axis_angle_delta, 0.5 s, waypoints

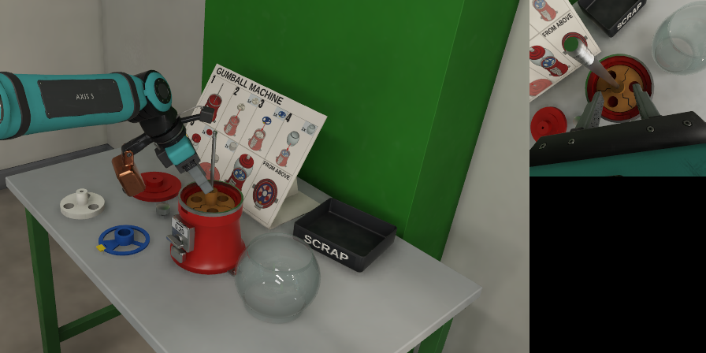R 559 229 185, 53 -10 -84, -19 -98 0, 50. Camera 101 -700 776, 48 73 -48, 86 -50 9

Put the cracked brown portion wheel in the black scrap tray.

position: 2.1 -0.3 -3.3; rotation: 0.28 -0.91 0.31 0.5
